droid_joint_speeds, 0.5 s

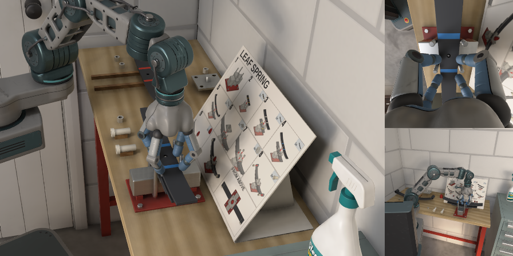R joints 6 77 35 69 -4 76 -14, 289 -480 121, 1 0 -100, 41 -91 0, 53, tips 0 -36 156, 36 0 156, 0 36 156, -36 0 156. Torso joints 571. Base. Camera -318 -1331 913, 51 65 -56, 80 -59 5

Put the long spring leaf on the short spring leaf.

[-0.03, 0.03, 0.04, 0.05, 0.03, -0.09, -0.03, 0.76, 0.000, 0.000, 0.000, 0.000, 0.000, 0.000, 0.000, 0.000, 0.000, 0.000, 0.000, 0.000, 0.000, 0.000, 0.000, 0.000]
